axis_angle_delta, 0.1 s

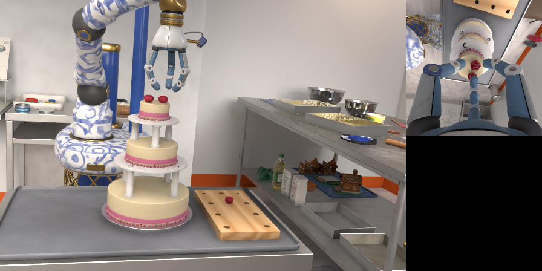R 511 245 363, -1 0 -100, 99 -17 -1, 38, tips 0 -27 146, 23 14 147, -23 13 147. Base. Camera 1620 207 480, -97 13 -21, 11 99 9

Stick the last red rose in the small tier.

position: -1.3 5.3 -1.1; rotation: -0.08 -0.98 0.18 0.1; gripper: 3.8; thumb: 0.0 0.0 0.1; index: 0.0 0.0 0.0; middle: 0.0 0.0 0.0
base: 0.0 0.0 0.0
